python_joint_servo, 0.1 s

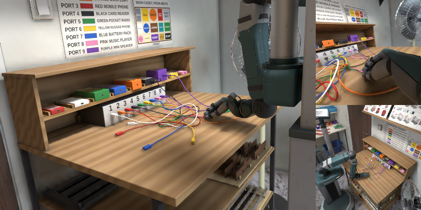R joints -70 68 123 -86 57, 202 504 796, -24 82 -52, 87 43 26, 0, tips 16 39 124, 23 51 124, 7 57 126. Torso joints 645. Base. Camera -711 7 1117, 75 61 -25, 61 -79 -8
arm.servo_j([-1.227, 1.193, 2.139, -1.496, 0.997])
arm.gripper.move(0.000)
arm.move_thumb(0.016, 0.039, 0.124)
arm.move_index(0.023, 0.051, 0.124)
arm.move_middle(0.007, 0.057, 0.126)
torso.move(0.645)
base.move(0.000, 0.000, 0.000)

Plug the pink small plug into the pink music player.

arm.servo_j([-1.227, 1.194, 2.138, -1.492, 0.998])
arm.move_thumb(0.016, 0.047, 0.120)
arm.move_index(0.022, 0.050, 0.123)
arm.move_middle(0.006, 0.048, 0.122)
